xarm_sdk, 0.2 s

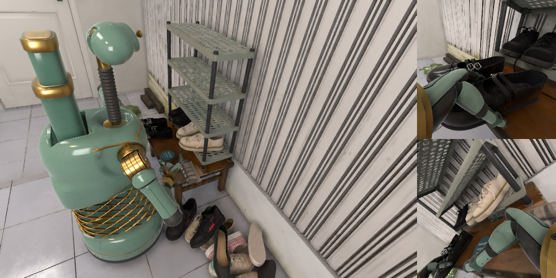R 281 67 355, -3 100 0, 100 3 -8, 81, tips 13 -16 100, 18 95 101, 4 96 102. L 267 383 302, 70 -32 -64, -42 -91 1, 81, tips 12 10 103, 18 -93 103, 4 -97 101. Camera -4 -727 1150, 42 66 -62, 88 -47 9
right.set_servo_cartesian([280.7, 66.9, 355.4, -90.9, -85.2, 2.7])
right.set_gripper_position(850)
right.move_thumb(12.8, -16.3, 100.1)
right.move_index(17.8, 95.3, 100.9)
right.move_middle(3.5, 95.8, 102.2)
left.set_servo_cartesian([266.7, 383.0, 301.7, 179.4, -50.0, -24.1])
left.set_gripper_position(850)
left.move_thumb(11.8, 10.0, 103.0)
left.move_index(18.2, -92.8, 102.7)
left.move_middle(4.0, -97.1, 100.6)

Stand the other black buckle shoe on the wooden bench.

right.set_servo_cartesian([280.6, 67.2, 355.4, -90.8, -85.2, 2.7])
right.move_thumb(12.9, -16.8, 99.4)
right.move_index(17.9, 96.1, 100.1)
right.move_middle(3.3, 95.3, 101.9)
left.set_servo_cartesian([266.2, 383.8, 302.0, 179.5, -50.0, -24.1])
left.move_thumb(12.1, 14.4, 101.4)
left.move_index(18.2, -93.1, 101.7)
left.move_middle(3.0, -106.3, 94.7)
